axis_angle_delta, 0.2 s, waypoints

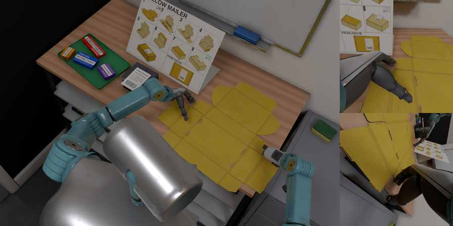R 645 -243 786, 51 -16 -85, 16 98 -8, 45, tips 15 17 124, 21 77 126, 4 77 125. L 638 157 799, 1 -64 -77, -93 -29 22, 96, tips 15 12 123, 21 -106 124, 4 -106 125. Base. Camera -116 -184 1991, 48 28 -83, 55 -83 4

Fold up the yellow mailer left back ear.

right position: -0.1 0.2 -0.9; rotation: -0.57 -0.75 -0.33 0.1; gripper: 4.5; thumb: 0.0 0.0 0.0; index: 0.0 -0.1 0.0; middle: 0.0 0.0 0.0
left position: -0.1 0.0 -0.9; rotation: 0.55 -0.33 0.77 0.2
